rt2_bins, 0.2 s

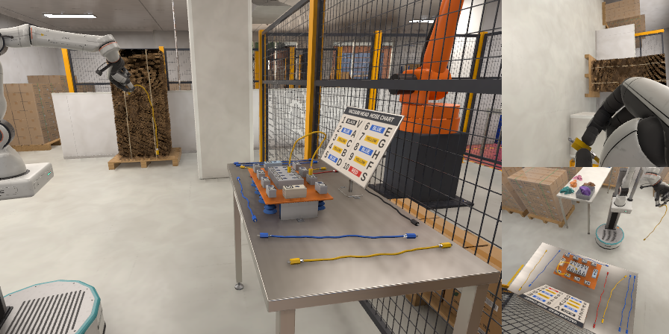R 582 288 1318, 57 34 -75, -51 86 0, 0, tips 25 52 155, 26 80 157, 9 65 89, -14 61 79, -31 60 72. Base. Camera 686 -1471 1368, 29 91 -28, 95 -31 -1

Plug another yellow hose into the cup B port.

0 127 128 128 128 128 128 255 128 128 128 128 128 128 128 128 128 128 128 128 128 128 128 129 127 128
